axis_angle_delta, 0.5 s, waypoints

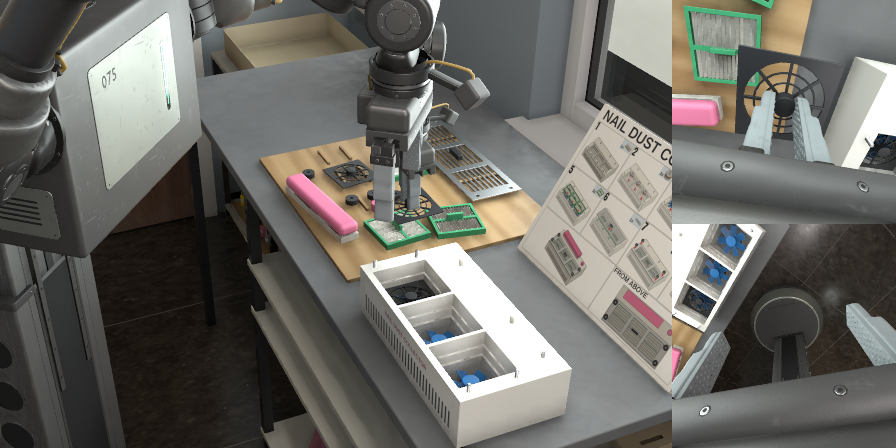R 518 -98 435, 0 0 -100, 0 -100 0, 110. L 423 359 132, 4 3 -100, 61 -79 0, 18. Base. Camera 752 -1014 988, -27 80 -54, 95 31 -1

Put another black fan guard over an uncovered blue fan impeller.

right position: 0.0 0.0 0.0; rotation: 0.60 0.79 -0.15 0.1
left position: 8.9 -18.1 0.2; rotation: -0.66 0.52 -0.55 2.1; gripper: 0.0
base: 0.0 0.0 0.0
